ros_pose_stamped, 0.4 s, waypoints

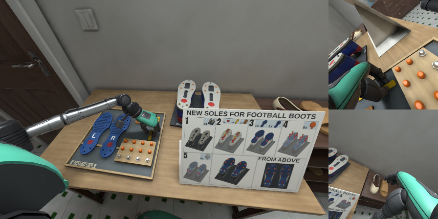R 480 -335 551, 0 0 -100, 100 0 0, 96, tips 15 -12 123, 21 106 124, 4 106 125, -13 107 122, -28 104 102. L 441 233 27, -1 2 -100, -23 97 2, 4, tips 15 -37 124, 24 -56 125, 6 -56 125, -9 -40 60, -21 -39 54. Base. Head 20 39. Camera 127 29 555, 66 27 -70, 34 -94 -4
right_pose: {position: {x: 0.4803, y: -0.3349, z: 0.5511}, orientation: {x: -0.706, y: -0.708, z: 0.001, w: 0.002}}
right_gripper: {position: 0.0960}
right_thumb: {thumb_x: 0.0149, thumb_y: -0.0120, thumb_z: 0.1231}
right_index: {index_x: 0.0211, index_y: 0.1056, index_z: 0.1242}
right_middle: {middle_x: 0.0039, middle_y: 0.1063, middle_z: 0.1253}
right_ring: {ring_x: -0.0125, ring_y: 0.1067, ring_z: 0.1216}
right_little: {little_x: -0.0282, little_y: 0.1044, little_z: 0.1022}
left_pose: {position: {x: 0.4406, y: 0.2328, z: 0.0271}, orientation: {x: 0.113, y: -0.993, z: -0.011, w: 0.003}}
left_gripper: {position: 0.0035}
left_thumb: {thumb_x: 0.0154, thumb_y: -0.0372, thumb_z: 0.1236}
left_index: {index_x: 0.0237, index_y: -0.0555, index_z: 0.1245}
left_middle: {middle_x: 0.0058, middle_y: -0.0559, middle_z: 0.1248}
left_ring: {ring_x: -0.0095, ring_y: -0.0400, ring_z: 0.0599}
left_little: {little_x: -0.0209, little_y: -0.0391, little_z: 0.0543}
base: {forward: 0.0000, left: 0.0000, turn_left: 0.000}
head: {pan: 0.349, tilt: 0.681}

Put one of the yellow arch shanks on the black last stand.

right_pose: {position: {x: 0.4805, y: -0.3348, z: 0.5510}, orientation: {x: -0.706, y: -0.708, z: 0.001, w: 0.002}}
left_pose: {position: {x: 0.4410, y: 0.2348, z: 0.0472}, orientation: {x: 0.113, y: -0.993, z: -0.011, w: 0.003}}
left_gripper: {position: 0.0000}
left_thumb: {thumb_x: 0.0169, thumb_y: -0.0489, thumb_z: 0.1196}
left_index: {index_x: 0.0227, index_y: -0.0508, index_z: 0.1227}
left_middle: {middle_x: 0.0055, middle_y: -0.0505, middle_z: 0.1226}
left_ring: {ring_x: -0.0095, ring_y: -0.0410, ring_z: 0.0569}
left_little: {little_x: -0.0209, little_y: -0.0401, little_z: 0.0523}
